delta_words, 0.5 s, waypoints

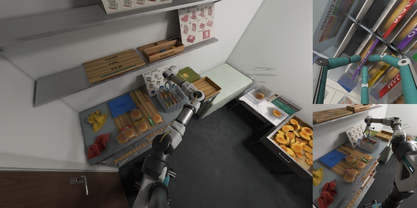R 142 915 784, -2 100 5, -87 1 -50, 20, tips 0 -17 200, 14 8 200, -14 8 199. Base. Head -68 56. Camera 1054, 0 84 55, 100 0 0

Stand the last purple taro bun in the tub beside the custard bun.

R down 8 away 1 tipaway 0 close 6t500505500i495497500m504498500 B500500500 E501500
